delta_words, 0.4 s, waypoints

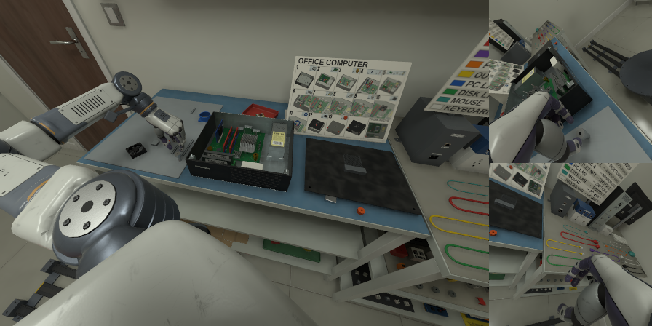R 454 321 -7, 0 100 0, 71 0 70, 37, tips 15 20 124, 24 73 125, 6 73 125, -10 40 66, -22 39 60. L -244 435 465, 0 100 0, -97 0 25, 15, tips 15 -26 124, 15 -68 125, 6 -44 74, -10 -40 66, -21 -40 59. Base. Head 45 48. Camera 508, 0 74 67, 100 0 0

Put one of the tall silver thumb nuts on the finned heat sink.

R right 0 open 1t500500500i500500500m500500500r500500500l500500500 L left 1 down 22 away 1t500500500i500500500m500500500r500500500l500500500 B500500500 E499500
